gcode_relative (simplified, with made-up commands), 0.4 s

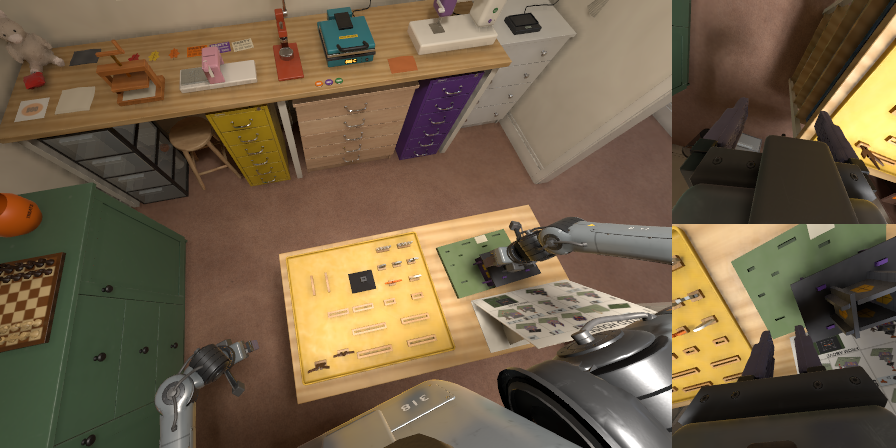R 172 -593 205, 0 0 -100, -34 -94 0, 30. L 241 300 158, 0 0 -100, 7 -100 0, 93. Base. Head -23 69. Camera 211 -22 1051, 33 -14 -93, -39 -92 0

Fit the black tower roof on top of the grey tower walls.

T1 G91 G1 X25.0 Y78.2 Z-12.0 A-0.2 B-0.1 C-16.0 S39.8
